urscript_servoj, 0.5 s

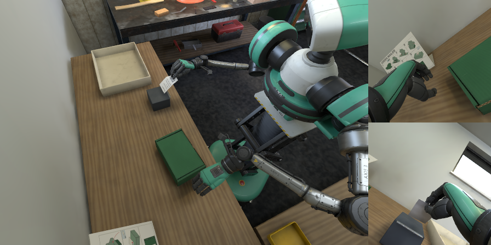R joints -27 18 39 112 130 -39 -94, 413 -423 171, 86 19 -47, 45 11 88, 0, tips 15 40 123, 22 51 125, 4 51 125, -12 46 121, -27 49 109. L joints 78 55 -94 120 18 -69 87, 522 160 131, 28 3 -96, -96 -7 -28, 30, tips 15 -24 125, 21 -70 125, 4 -69 126, -12 -69 121, -27 -72 110. Torso joints 293. Base. Camera 681 317 867, -24 -51 -83, -92 38 3
servoj([-0.4636, 0.3074, 0.6737, 1.9541, 2.2772, -0.6767, -1.6463]) # right
rq_move(255) # right
set_thumb([0.015, 0.040, 0.123]) # right
set_index([0.022, 0.051, 0.125]) # right
set_middle([0.004, 0.051, 0.125]) # right
set_ring([-0.012, 0.046, 0.121]) # right
set_little([-0.027, 0.049, 0.109]) # right
servoj([1.3557, 0.9680, -1.6437, 2.0976, 0.3100, -1.2024, 1.5228]) # left
rq_move(175) # left
set_thumb([0.015, -0.024, 0.125]) # left
set_index([0.021, -0.070, 0.125]) # left
set_middle([0.004, -0.069, 0.126]) # left
set_ring([-0.012, -0.069, 0.121]) # left
set_little([-0.027, -0.072, 0.110]) # left
set_torso([0.293])
set_base([0.000, 0.000, 0.0000])

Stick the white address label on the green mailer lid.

servoj([-0.4902, 0.2668, 0.4998, 2.1130, 2.1854, -0.4981, -1.6508]) # right
rq_move(254) # right
set_thumb([0.017, 0.053, 0.119]) # right
set_index([0.020, 0.042, 0.121]) # right
set_middle([0.004, 0.046, 0.123]) # right
set_ring([-0.012, 0.046, 0.120]) # right
set_little([-0.027, 0.048, 0.109]) # right
servoj([1.4233, 0.9625, -1.6543, 2.0332, 0.4951, -0.9771, 1.2409]) # left
rq_move(205) # left
set_thumb([0.015, -0.030, 0.125]) # left
set_index([0.021, -0.063, 0.125]) # left
set_middle([0.004, -0.063, 0.126]) # left
set_ring([-0.012, -0.064, 0.121]) # left
set_little([-0.027, -0.067, 0.110]) # left
set_base([0.000, 0.000, 0.0001])
